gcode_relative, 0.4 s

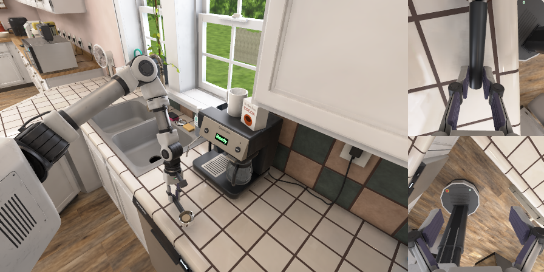R 563 -247 398, 0 0 -100, 0 -100 0, 96. L 391 391 51, 1 -24 -97, -84 -53 12, 20. Camera 540 -197 786, -4 82 -57, 100 5 1

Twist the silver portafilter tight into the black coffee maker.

T1 G91 G1 X0.4 Y0.2 Z-0.1
T2 G91 G1 X-1.0 Y7.6 Z13.8 A1.6 B3.7 C21.1 S0.3
